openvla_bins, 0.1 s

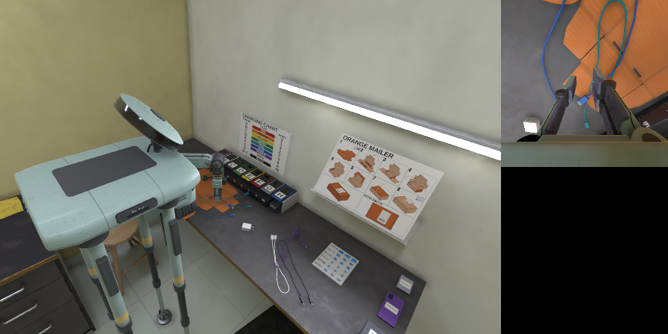R -193 173 1492, -8 83 55, 0 -55 84, 28. Base. Camera 1808, 8 -83 -55

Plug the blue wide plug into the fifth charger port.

144 130 127 125 155 146 59 128 128 128
